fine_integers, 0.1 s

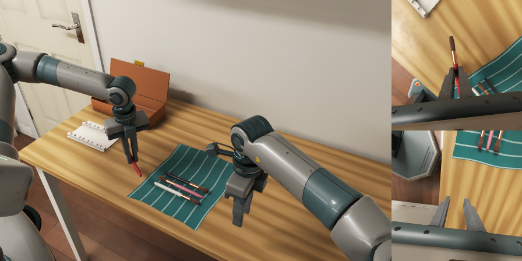R 543 -10 113, 0 0 -100, 94 35 0, 36. L 458 404 62, -1 1 -100, 98 -21 -1, 11. Base. Camera 140 -330 778, 49 61 -61, 78 -63 -1
54329,-1022,11332,-17934,-25783,17,3611,45779,40365,6229,-24275,-19711,-64,1088,0,0,0

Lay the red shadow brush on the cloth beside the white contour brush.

54304,-1026,11334,-17930,-25779,7,3611,46720,33900,6009,-22359,-22030,-4,48,-2,-19,-2
